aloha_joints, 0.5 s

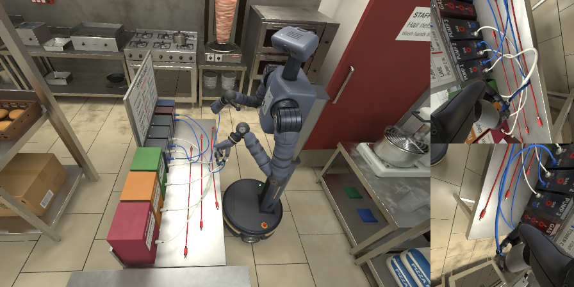R joints 0 29 -22 136 -6 -103 -42, 392 -301 163, 19 -81 -56, 62 54 -57, 2, tips 15 35 124, 16 59 126, 7 45 63, -10 43 56, -22 42 51. L joints -10 12 -36 141 -37 -104 -31, 335 208 163, 12 76 -64, -82 44 37, 1, tips 18 -37 123, 15 -61 125, 7 -45 62, -10 -42 56, -22 -42 51. Torso joints 834. Base. Camera 366 924 1002, 1 -72 -70, -100 -7 6
[-0.168, 0.201, -0.624, 2.454, -0.644, -1.814, -0.543, 0.01, 0.018, -0.037, 0.123, 0.015, -0.061, 0.125, 0.007, -0.045, 0.062, -0.010, -0.042, 0.056, -0.022, -0.042, 0.051, -0.008, 0.512, -0.384, 2.371, -0.110, -1.804, -0.738, 0.02, 0.015, 0.035, 0.124, 0.016, 0.059, 0.126, 0.007, 0.045, 0.063, -0.010, 0.043, 0.056, -0.022, 0.042, 0.051, 0.834, 0.000, 0.000, 0.000]

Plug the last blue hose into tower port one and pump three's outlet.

[-0.014, 0.065, -0.801, 2.312, -0.587, -1.704, -0.620, 0.00, 0.019, -0.064, 0.111, 0.021, -0.032, 0.111, 0.007, -0.045, 0.062, -0.011, -0.042, 0.057, -0.022, -0.042, 0.051, 0.031, 0.636, -0.327, 2.353, 0.146, -1.646, -0.941, 0.00, 0.019, 0.066, 0.110, 0.022, 0.028, 0.111, 0.007, 0.045, 0.063, -0.011, 0.042, 0.056, -0.022, 0.042, 0.051, 0.834, 0.000, 0.000, 0.000]
